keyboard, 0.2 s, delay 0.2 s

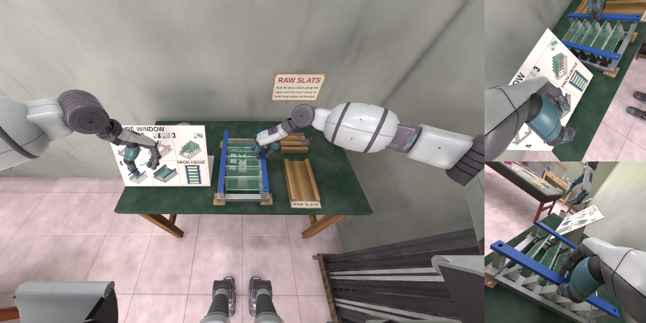R 97 596 465, -8 100 1, -100 -8 3, 16, tips 20 38 153, 34 74 154, 9 74 155. L -365 503 330, -21 91 -36, -44 -42 -79, 40, tips 22 -28 153, 33 -88 155, 9 -88 154. Base. Head 0 54. Camera 728, 0 81 58, 100 0 0

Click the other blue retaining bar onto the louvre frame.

R> f3 s1 x15
